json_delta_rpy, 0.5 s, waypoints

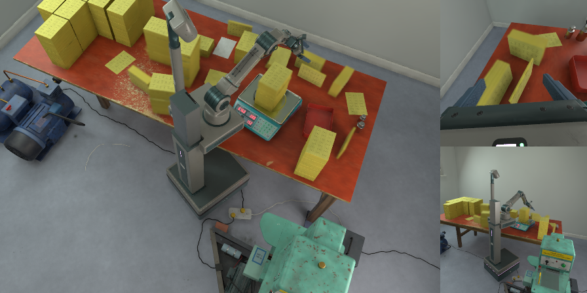R 800 4 245, 61 -50 -61, -65 -76 -3, 110. Base. Camera -645 -836 1940, 31 34 -89, 78 -62 3

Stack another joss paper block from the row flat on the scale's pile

{"arm": {"position": {"x": 45.4, "y": 105.7, "z": -76.4}, "rotation": {"roll": -4.1, "pitch": -4.0, "yaw": 4.3}}, "base": {"forward": 0.1, "left": 0.0, "turn_left": 0.0}}
